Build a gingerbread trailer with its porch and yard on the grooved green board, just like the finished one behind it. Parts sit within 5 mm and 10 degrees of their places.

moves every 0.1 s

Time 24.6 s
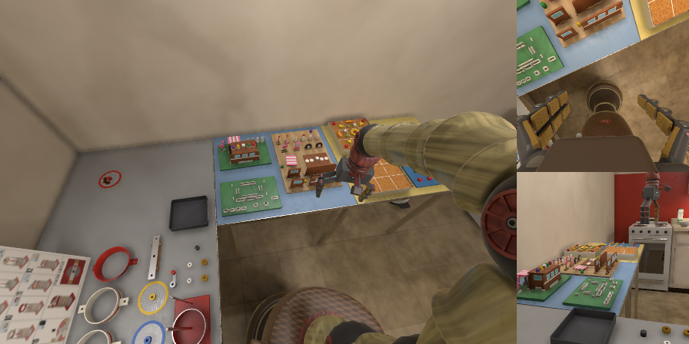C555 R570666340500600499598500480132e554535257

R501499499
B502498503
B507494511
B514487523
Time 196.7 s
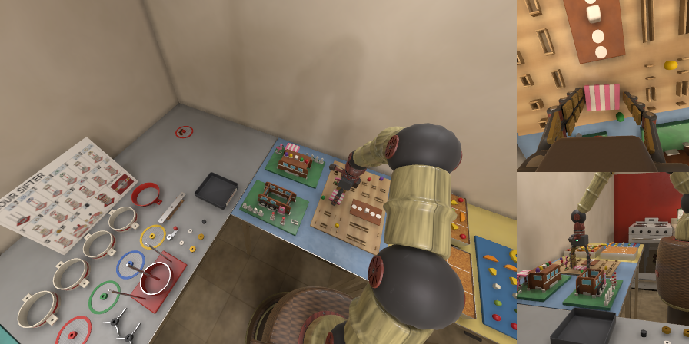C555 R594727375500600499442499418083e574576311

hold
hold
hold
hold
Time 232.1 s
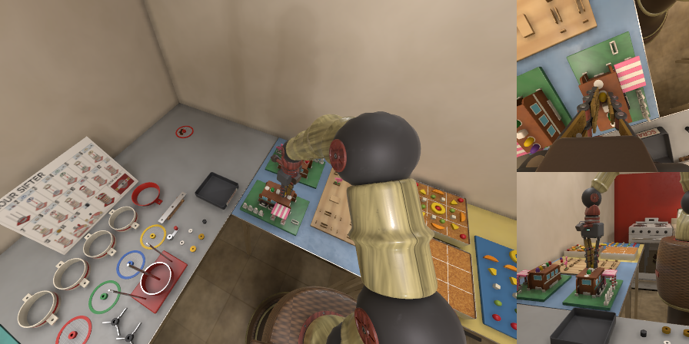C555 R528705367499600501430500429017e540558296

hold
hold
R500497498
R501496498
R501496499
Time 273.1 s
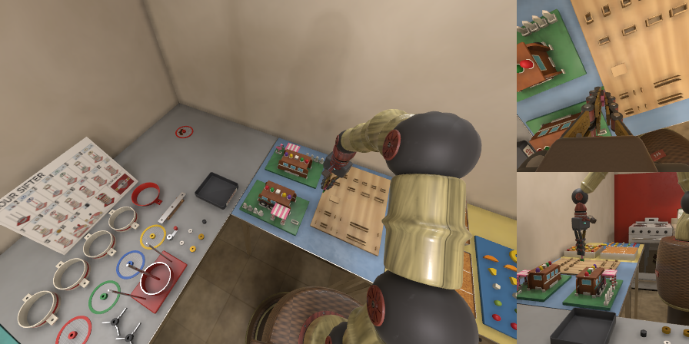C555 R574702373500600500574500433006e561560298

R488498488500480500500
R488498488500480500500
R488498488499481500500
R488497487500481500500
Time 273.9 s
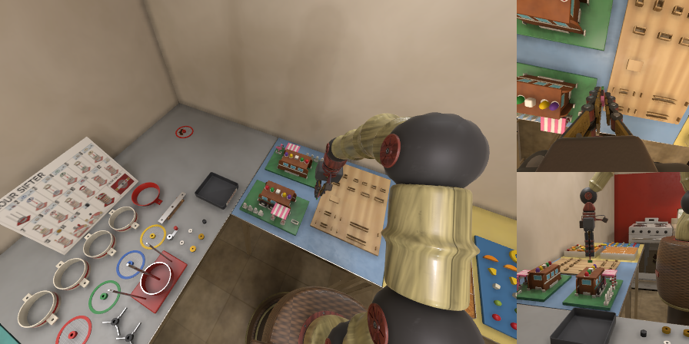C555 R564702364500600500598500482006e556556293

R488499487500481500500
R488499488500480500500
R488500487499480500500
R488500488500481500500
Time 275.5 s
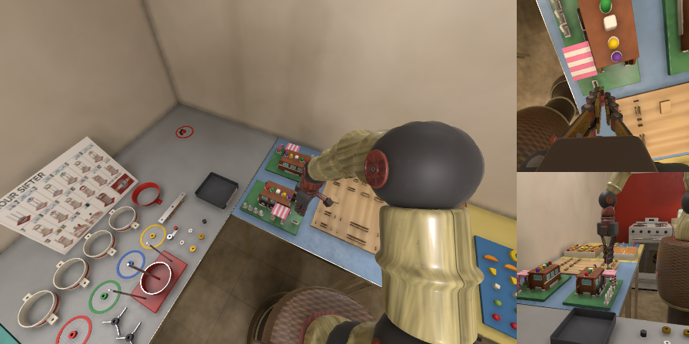C555 R544707346500600500562500578006e547552285

R489513488500482500500
R491516490500485500500
R495516494500491500500
R499512497
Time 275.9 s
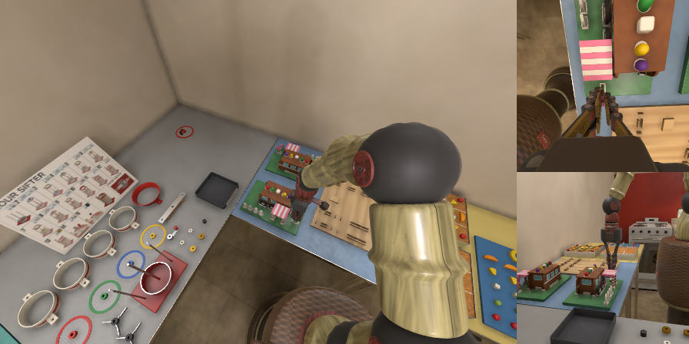C555 R540714343501600500544500590006e545555287

R501506498
R501501499
hold
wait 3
R501498499
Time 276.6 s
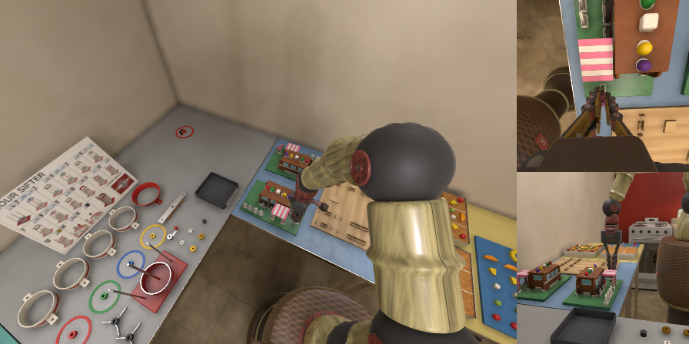C555 R540715343500600500545500590006e545556288

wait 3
R501499498500499500500
R501501498
R501503499
R500504499
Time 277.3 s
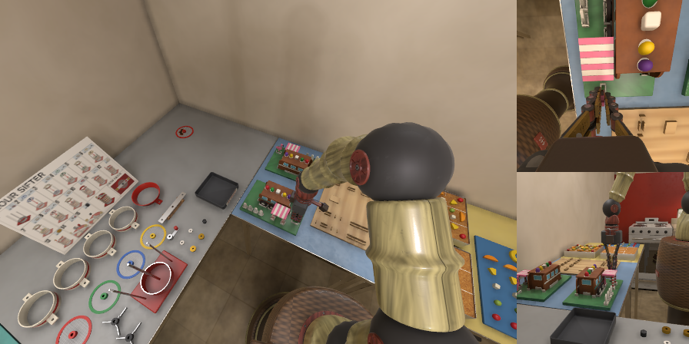C555 R541716342500600499544500590006e545557289

R500503499
R501503499
R501503499
R501504499
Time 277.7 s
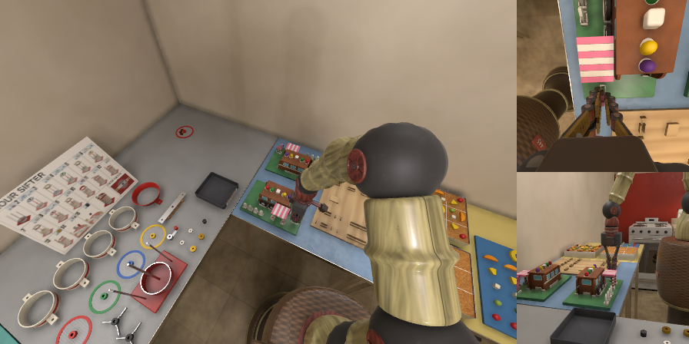C555 R541718342500600499544500590006e545558290

R501504499
R501503499
hold
R500499498
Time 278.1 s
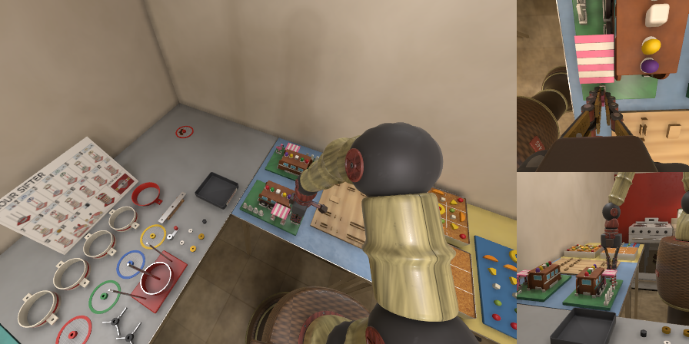C555 R541720343500600499544500590006e544559292

hold
hold
R501499499500500500510
hold
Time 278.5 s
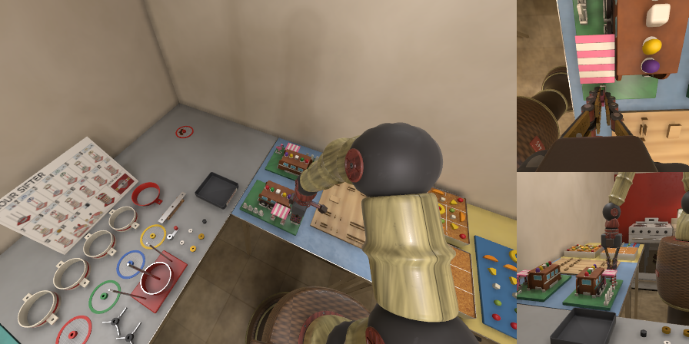C555 R540720342501600499544500590006e544559291

hold
hold
hold
hold
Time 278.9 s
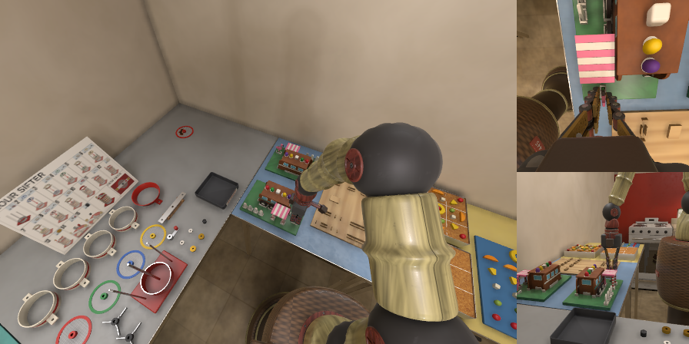C555 R541720342501600499544500590015e544559292

hold
hold
hold
hold
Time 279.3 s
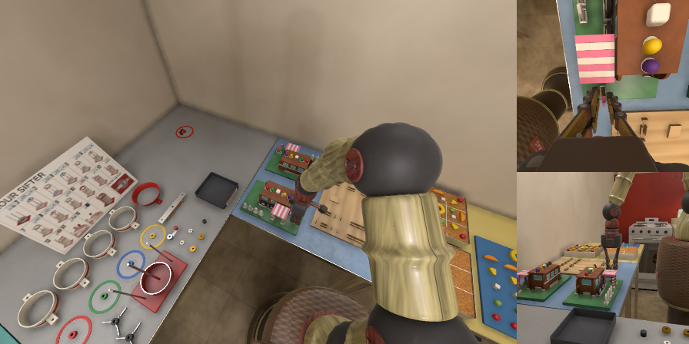C555 R541720342501600499544500590016e544559292

R500493499
R500487499
R501478499
R501471498
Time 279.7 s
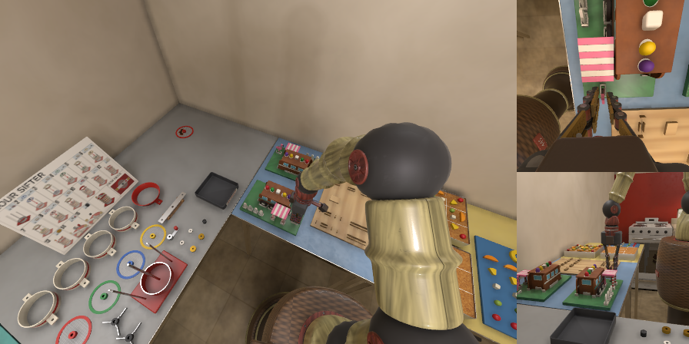C555 R540717342501600499544500590016e545556288

R501463499
R501459499500500500534
R506457497
R512457494
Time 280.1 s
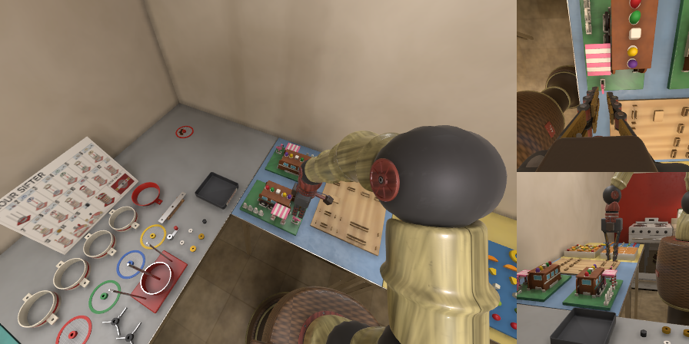C555 R541700342501600500544500590016e546548277

R515456493
R516457492499500501500
R514460493
R512467494
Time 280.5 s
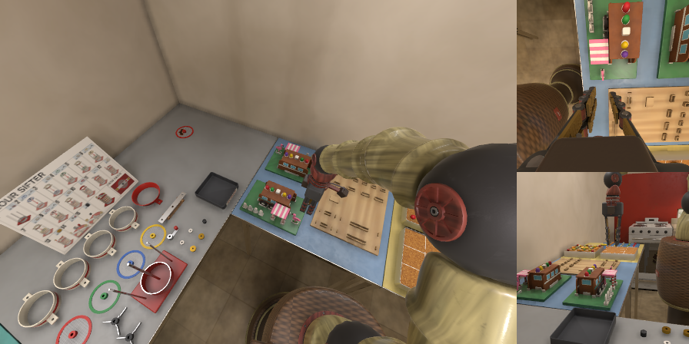C555 R547683340499600500544500590032e549541264

R508476495
R506483497
R504491498
hold
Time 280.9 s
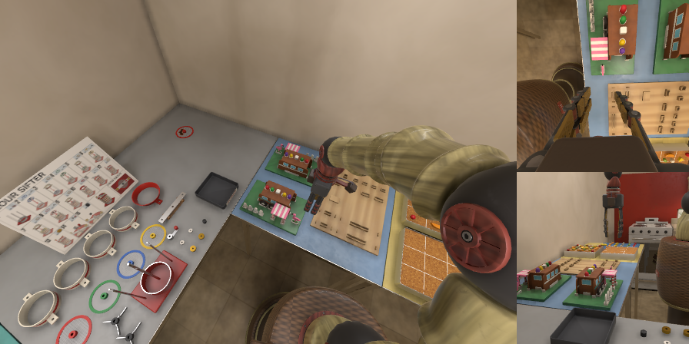C555 R549676339500600499544501590050e549538259

hold
hold
hold
hold
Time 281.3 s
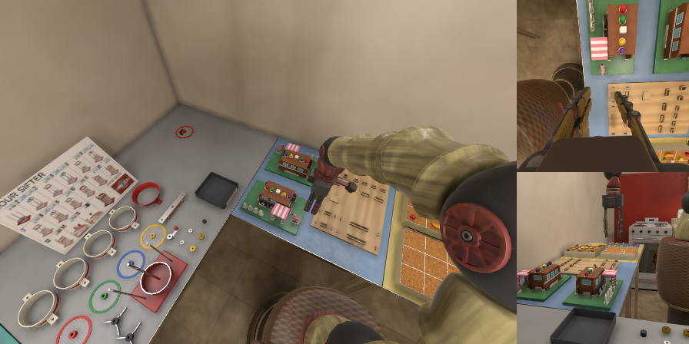C555 R549676339500600499544501590050e549539259

hold
hold
hold
hold
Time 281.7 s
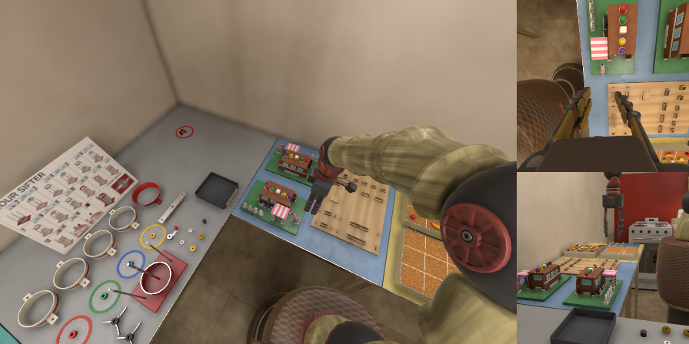C555 R549676339500600499544501590050e549539259

done
